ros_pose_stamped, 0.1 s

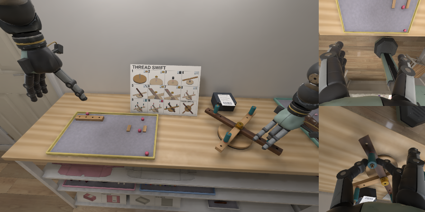R 578 -436 123, 0 3 -100, -48 88 3, 16, tips 0 -17 144, 23 88 141, 0 16 146, -23 85 142. L 470 366 355, 0 0 -100, 0 -100 0, 126, tips 0 76 145, 23 -74 147, 0 -74 147, -23 -74 147. Base. Camera 140 9 613, 77 9 -64, 11 -99 0
right_pose: {position: {x: 0.5780, y: -0.4358, z: 0.1230}, orientation: {x: -0.248, y: 0.969, z: 0.015, w: 0.006}}
right_gripper: {position: 0.0161}
right_thumb: {thumb_x: 0.0000, thumb_y: -0.0174, thumb_z: 0.1443}
right_index: {index_x: 0.0230, index_y: 0.0881, index_z: 0.1405}
right_middle: {middle_x: 0.0000, middle_y: 0.0164, middle_z: 0.1460}
right_ring: {ring_x: -0.0230, ring_y: 0.0854, ring_z: 0.1423}
left_pose: {position: {x: 0.4704, y: 0.3657, z: 0.3550}, orientation: {x: 1.000, y: 0.000, z: -0.001, w: 0.000}}
left_gripper: {position: 0.1261}
left_thumb: {thumb_x: 0.0000, thumb_y: 0.0757, thumb_z: 0.1449}
left_index: {index_x: 0.0230, index_y: -0.0741, index_z: 0.1465}
left_middle: {middle_x: 0.0000, middle_y: -0.0741, middle_z: 0.1465}
left_ring: {ring_x: -0.0230, ring_y: -0.0741, ring_z: 0.1465}
base: {forward: 0.0000, left: 0.0000, turn_left: 0.000}

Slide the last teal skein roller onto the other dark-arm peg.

right_pose: {position: {x: 0.5781, y: -0.4360, z: 0.1226}, orientation: {x: -0.248, y: 0.969, z: 0.015, w: 0.006}}
right_gripper: {position: 0.0180}
right_thumb: {thumb_x: 0.0000, thumb_y: -0.0182, thumb_z: 0.1443}
right_index: {index_x: 0.0230, index_y: 0.0894, index_z: 0.1405}
right_middle: {middle_x: 0.0000, middle_y: 0.0170, middle_z: 0.1459}
right_ring: {ring_x: -0.0230, ring_y: 0.0839, ring_z: 0.1432}
left_pose: {position: {x: 0.4703, y: 0.3657, z: 0.3550}, orientation: {x: 1.000, y: 0.000, z: -0.001, w: 0.000}}
